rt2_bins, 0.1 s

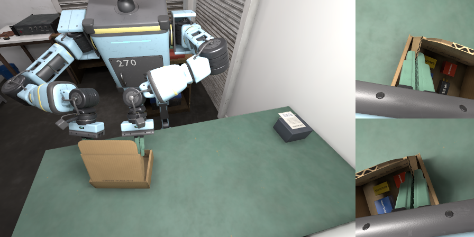R 536 -178 176, 55 -12 -82, -28 -96 -5, 2. L 557 19 178, 58 -2 -82, 3 -100 5, 2. Base. Camera 884 132 701, -68 6 -73, 11 99 -1

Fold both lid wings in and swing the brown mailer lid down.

0 120 129 122 124 110 129 255 120 129 122 127 109 127 255 128 128 128
